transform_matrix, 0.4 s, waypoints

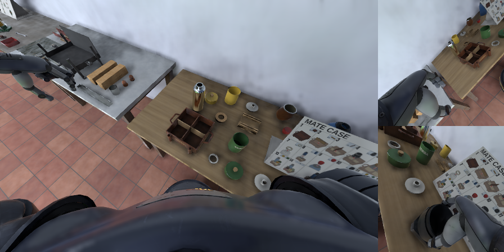R 49 -507 78, 1 0 -100, 100 -2 1, 83, tips 15 -3 124, 24 95 125, 6 96 125, -10 40 61, -21 40 55. L 456 390 402, 1 0 -100, -64 77 0, 53, tips 15 -13 125, 24 -80 126, 7 -81 126, -10 -40 66, -22 -39 59. Base. Head -5 60. Camera 116 -6 703, 50 -4 -87, -9 -100 0
right matrix: 0.022 1.000 0.007 0.049 1.000 -0.022 -0.004 -0.507 -0.003 0.007 -1.000 0.078; gripper: 0.083; thumb: 0.015 -0.003 0.124; index: 0.024 0.095 0.125; middle: 0.006 0.096 0.125; ring: -0.010 0.040 0.061; little: -0.021 0.040 0.055
left matrix: -0.765 -0.643 0.005 0.456 -0.643 0.766 0.002 0.390 -0.005 -0.002 -1.000 0.402; gripper: 0.053; thumb: 0.015 -0.013 0.125; index: 0.024 -0.080 0.126; middle: 0.007 -0.081 0.126; ring: -0.010 -0.040 0.066; little: -0.022 -0.039 0.059
base: 0.000 0.000 0.000
head: -0.085 1.047

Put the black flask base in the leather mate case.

right matrix: 0.018 1.000 0.006 0.050 1.000 -0.018 -0.003 -0.507 -0.003 0.007 -1.000 0.099; gripper: 0.068; thumb: 0.016 0.029 0.124; index: 0.022 0.076 0.126; middle: 0.006 0.080 0.125; ring: -0.010 0.041 0.057; little: -0.021 0.040 0.053
left index: 0.024 -0.081 0.126; little: -0.022 -0.039 0.060
